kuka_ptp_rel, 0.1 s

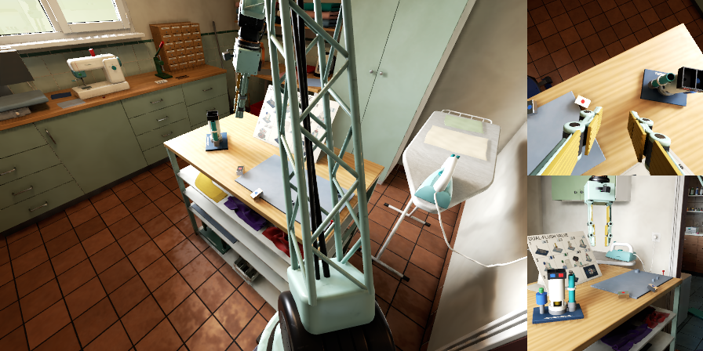R joints 38 31 85 13 63 -98, 723 -454 266, 14 14 -98, 81 -59 3, 48. Torso joints 82. Camera 37 147 642, 52 -57 -64, -74 -67 0

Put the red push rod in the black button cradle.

PTP_REL {A1 0.83, A2 -1.60, A3 2.79, A4 -0.32, A5 -0.70, A6 -2.69}
